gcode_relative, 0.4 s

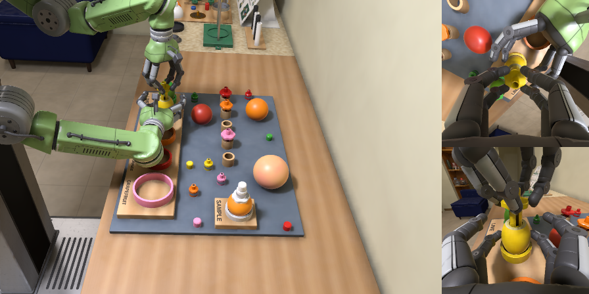R 412 115 952, 9 99 -11, 100 -9 0, 94, tips 19 -55 147, 18 55 147, -18 33 149, -18 -32 150. L 413 119 1005, 0 -1 -100, -82 -58 0, 16, tips 19 15 146, 18 -17 146, -18 -18 146, -18 17 146. Base. Camera 519 -843 1604, 6 76 -65, 100 -3 6

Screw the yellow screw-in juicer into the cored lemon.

T1 G91 G1 X0.0 Y0.0 Z0.0 A0.0 B0.0 C0.0 S93.1
T2 G91 G1 X0.2 Y-0.3 Z-3.1 A0.3 B-0.4 C-44.7 S1.6
